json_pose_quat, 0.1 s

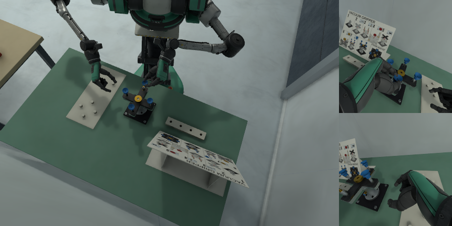R 491 -210 118, 26 71 -65, 94 -35 -1, 27, tips 15 17 125, 15 76 126, 7 43 74, -10 41 66, -21 39 59. L 501 -25 194, 27 -73 -62, -94 -35 1, 4, tips 16 -34 124, 16 -61 125, 7 -45 63, -10 -43 56, -22 -42 51. Base. Camera 983 50 1004, -38 5 -92, -4 100 8
{"right": {"position": [0.491, -0.210, 0.118], "rotation": [0.241, -0.749, -0.515, -0.340], "gripper": 0.027, "thumb": [0.015, 0.017, 0.125], "index": [0.015, 0.076, 0.126], "middle": [0.007, 0.043, 0.074], "ring": [-0.010, 0.041, 0.066], "little": [-0.021, 0.039, 0.059]}, "left": {"position": [0.501, -0.025, 0.194], "rotation": [0.249, 0.742, -0.511, 0.356], "gripper": 0.004, "thumb": [0.016, -0.034, 0.124], "index": [0.016, -0.061, 0.125], "middle": [0.007, -0.045, 0.063], "ring": [-0.010, -0.043, 0.056], "little": [-0.022, -0.042, 0.051]}, "base": [0.000, 0.000, 0.000]}

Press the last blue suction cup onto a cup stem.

{"right": {"position": [0.491, -0.210, 0.119], "gripper": 0.028, "ring": [-0.010, 0.040, 0.066]}, "left": {"position": [0.501, -0.024, 0.194], "rotation": [0.250, 0.742, -0.510, 0.357], "gripper": 0.000, "thumb": [0.016, -0.045, 0.121], "index": [0.018, -0.050, 0.122], "ring": [-0.011, -0.042, 0.056], "little": [-0.021, -0.042, 0.051]}}
